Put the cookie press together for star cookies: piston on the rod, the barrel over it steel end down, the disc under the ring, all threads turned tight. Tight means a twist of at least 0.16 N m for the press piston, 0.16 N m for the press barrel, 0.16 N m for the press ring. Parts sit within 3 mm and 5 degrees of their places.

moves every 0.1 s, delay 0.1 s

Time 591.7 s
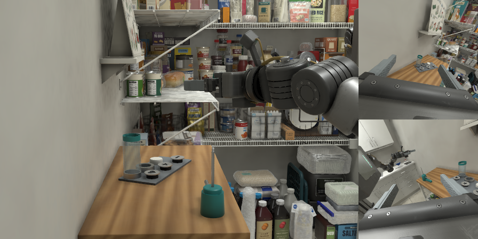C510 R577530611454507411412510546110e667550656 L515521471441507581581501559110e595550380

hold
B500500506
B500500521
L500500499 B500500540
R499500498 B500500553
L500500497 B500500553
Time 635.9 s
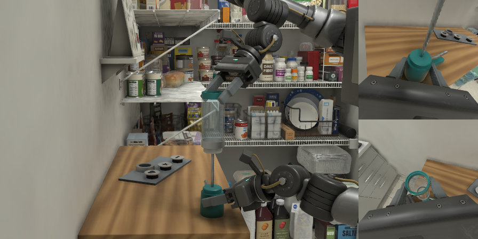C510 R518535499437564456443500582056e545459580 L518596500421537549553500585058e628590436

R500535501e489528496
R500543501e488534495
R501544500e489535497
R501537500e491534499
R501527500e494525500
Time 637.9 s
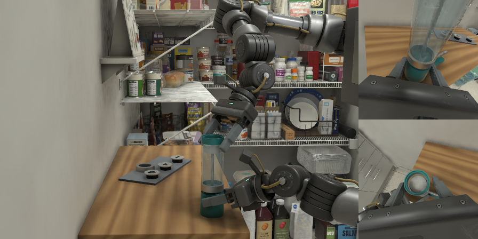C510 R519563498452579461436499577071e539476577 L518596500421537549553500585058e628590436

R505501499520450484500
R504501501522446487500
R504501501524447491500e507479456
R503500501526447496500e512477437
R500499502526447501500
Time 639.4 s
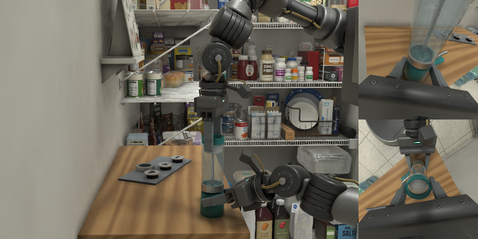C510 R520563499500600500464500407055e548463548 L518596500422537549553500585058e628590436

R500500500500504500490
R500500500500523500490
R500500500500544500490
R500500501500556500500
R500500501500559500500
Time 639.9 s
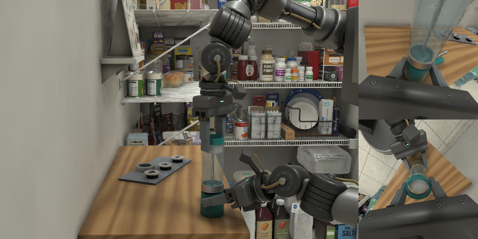C510 R520563499500600500425500434055e546467550 L518596500422537549553500585058e628590436

R500500501500560500500
R500500500500560500500
R500500500500560500500
R500500500500560501500
R500500500500560501500e497509504
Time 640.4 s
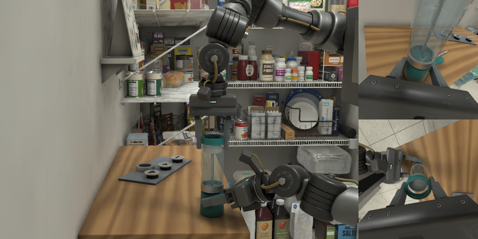C510 R519563499500600500404500528055e543474552 L518596500421537549553500585058e628590436

R500500501500559501500e499503502
R500500501500560501500e500500501
R500500501500560501500e500499501
R500500500500560501500e500500500
R500500500500559501500e500499500
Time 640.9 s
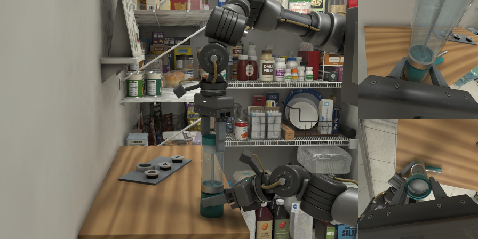C510 R520563500500600500473500596055e543475553 L518596500421537549553500585058e628590436

R500500500500559501500e501497499
R500500501500560501500e500500499
R500500501501559500500e501499499
R500500501501560500500e500501500
R500500501501560500500e501498498
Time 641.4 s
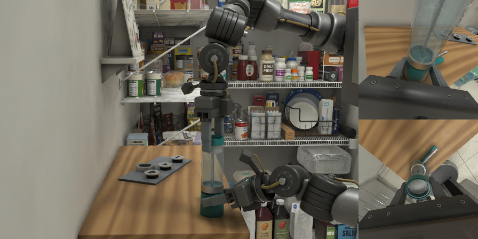C510 R520563499500600500566500575055e543475553 L518596500422537549553500585058e628590436

R500500501501560500500e501498498
R500500501501560500500e501499498
R500500501501560500500e500501500
R500500501501560500500e500501499
R500500501501559500500e500501499
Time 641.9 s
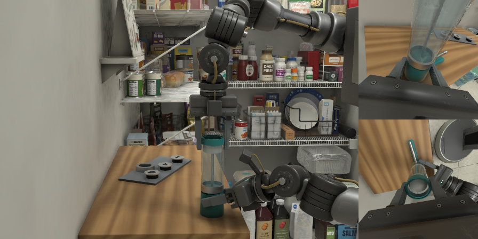C510 R519564499500600500599500484055e543475553 L518596500422538549553500585058e628590436

R501500500501560500500e501499498
R501500500501560500500e500502500
R501500500500560500500
R500500501500556500500e497511501
R500500501500538500500
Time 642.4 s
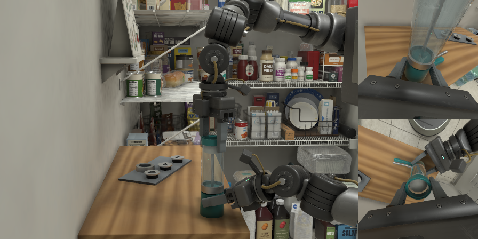C510 R520564499500600500540500409055e542478554 L518596500421537549553500585058e628590436

hold
hold
hold
R500500500500500500510
hold
hold
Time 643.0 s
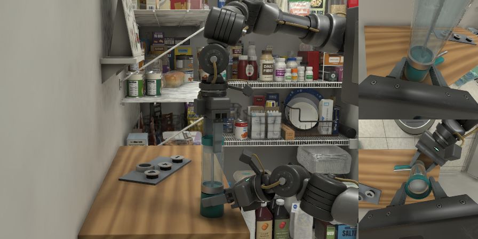C510 R519564500500600500527500404055e542478554 L518596500422537549553500585058e628590436

hold
R501500500500496500500
R501500500500477500500
R500499500500455500500e504487495
R500499500500442500500
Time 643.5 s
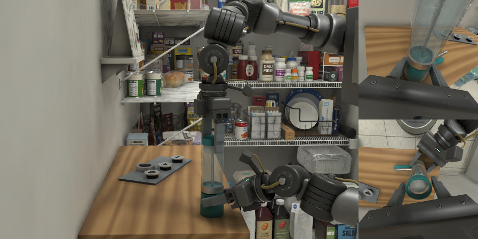C510 R520564500500600500544500410065e542476553 L518596500421537549553500585058e628590436

R500499500500439500500
R500500500500438500500
R500500500501438500500e507483493
R500500500500439500500
R501500501500438500500
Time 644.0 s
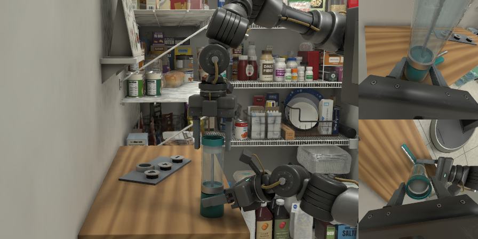C510 R519564499500600500598500481065e545471551 L518596500421537549553500585058e628590436

R500500501500438500500
R500499501500438500500e503494497
R500499500500438500500e501498499
R501500500500439500500e499502501
R500500500500438500500e499502501
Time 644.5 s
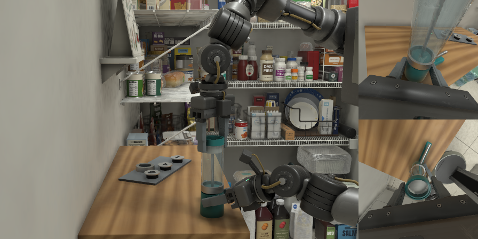C510 R519564500500600500558500582065e547466550 L518596500421537549553500585058e628590436

R500500500500438500500e500500500
R500500500500438500500e501498499
R501500500500438500500e501498499
R501500500500438500500e500500500
R500499500500442500500e500500500
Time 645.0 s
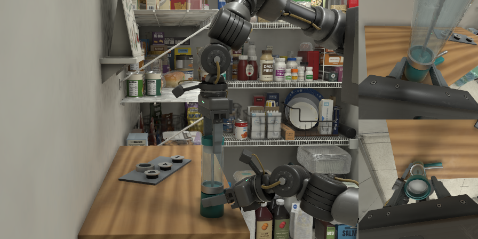C510 R520564500500600500468500595065e547466549 L518596500421537549553500585058e628590436

R500500500500461500500
R500500500500483500500
R500500500500497500500
R500499500500500500460
R500499500500500500460
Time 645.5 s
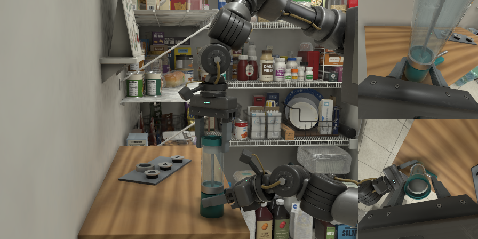C510 R519564500500600500423500564065e547466549 L518596500421537549553500585058e628590436

R500500500500500500460
hold
R500500500500500500490
R500500500500500500490
R500500500500504500490
R500500500500521500500
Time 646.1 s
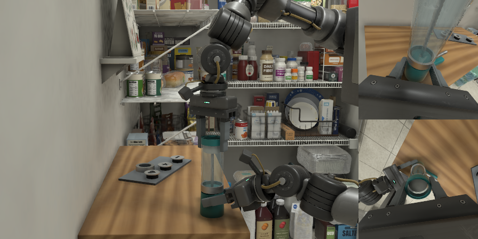C510 R519564500500600500423500564056e547466549 L518596500421537549553500585058e628590436

R500500500500541500500
R500500500500554500500
R500500501500557500500
R500500501500557501500
R500500500500556501500
